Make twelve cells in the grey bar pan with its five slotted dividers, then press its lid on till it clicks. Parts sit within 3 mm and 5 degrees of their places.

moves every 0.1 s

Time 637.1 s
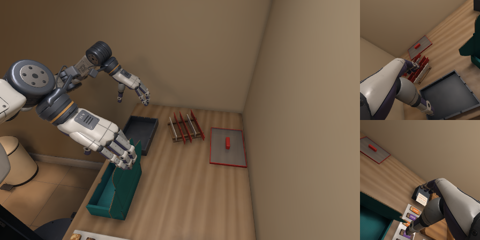C541 R459595332500600500599500485096t515488623i521606624m504606625r487607622l472604602e406546257 L452622426500600500401500515096t515512623i521394624m504394625r487393622l472396602e368619463

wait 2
Li501500500r500511501l500502501
Li502500500m501500500r500542494l502524507
Li502500500m502500500r502563467l506554496
Lr503551448l507561468
Lr502523457l505538455
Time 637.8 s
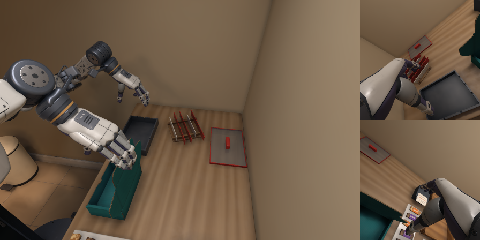C541 R459595332500600500599500485096t515488623i521606624m504606625r487607622l472604602e406546257 L452622426500600500401500515096t515512623i523395624m506394625r489457590l477451597e368619463

Ll501511465
Ll500500486
Lr500500498l500498495
R500498500 L500498500r500500498l500499497
R500492500e500492500 L500492500r500500498e500492500
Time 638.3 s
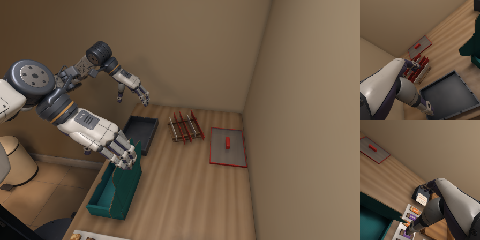C541 R459594332500600500599500485096t515488623i521606624m504606625r487607622l472604602e406546257 L452622426500600500401500515096t515512623i523394624m506394625r490461569l478461561e368619463

R500485500e500484500 L500485500r500500498l501500499e500484500
R500478500e500478500 L500477500l501500499e500478500
R499473500e499476500 L499473500e501474501
R500472500e499476500 L500473500r500499499e501474501
R500476500e500477500 L500476500e501477500
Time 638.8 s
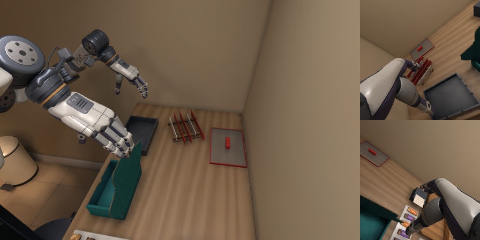C541 R459583332500600500599500485096t515488623i521606624m504606625r487607622l472604602e406535257 L451610426500600500401500515096t515512623i523394624m506394625r490461567l479461560e368608463

R500478500e500477500 L500478500r500499499e500478500
R500479500e500478500 L500479500e500478500
R500478500e500478500 L500478500e500478500
R500478500e500478500 L500478500e500478500
R500479500e500478500 L500479500e500479500
